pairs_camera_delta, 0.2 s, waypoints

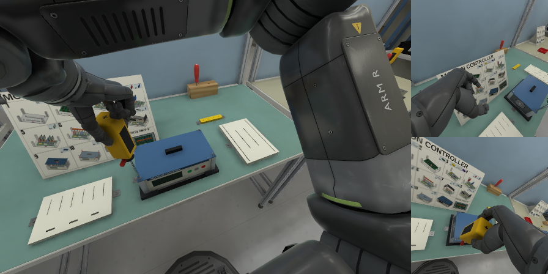R -191 -13 309, -3 72 70, 4 -70 72, 37, tips 15 21 124, 24 72 125, 6 73 125, -10 43 56, -22 42 51. L -493 -67 330, 62 53 57, 5 70 -71, 30, tips 15 -15 124, 15 -78 126, 6 -44 74, -10 -40 66, -22 -38 59. Base. Camera 501, 3 -71 -70

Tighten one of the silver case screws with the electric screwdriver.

R: position x=-1 y=+3 z=+3 grip=-15 thumb thumb_x=+1 thumb_y=+23 thumb_z=-6 index index_x=-1 index_y=-12 index_z=-3 middle middle_x=+0 middle_y=-11 middle_z=-3 ring ring_x=+0 ring_y=+0 ring_z=+0 little little_x=+1 little_y=+0 little_z=+0 | L: position x=+0 y=+0 z=+0 grip=-1 thumb thumb_x=+0 thumb_y=+1 thumb_z=+0 index index_x=+0 index_y=+0 index_z=+0 middle middle_x=+0 middle_y=+0 middle_z=-1 ring ring_x=+0 ring_y=+0 ring_z=+0 little little_x=+1 little_y=+0 little_z=+0 | base forward=+0 left=+0 turn_left=+0.0
